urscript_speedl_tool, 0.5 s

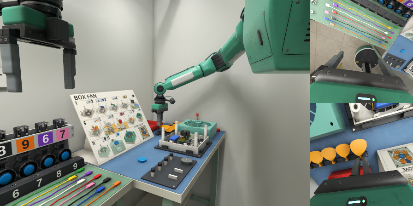R 32 268 1098, 0 100 0, -54 0 -84, 8. L -204 14 359, 0 100 0, 30 0 96, 110. Base. Camera 336, 0 13 99, 100 -1 0

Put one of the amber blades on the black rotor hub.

speedl(in_tool([0.130, 0.062, -0.081, 0.00, 0.00, 1.40]), a=5) # right
rq_move(255) # right
speedl(in_tool([-0.001, 0.000, 0.000, 0.00, 0.00, 0.00]), a=5) # left
rq_move(0) # left
set_base([0.000, 0.000, 0.000])
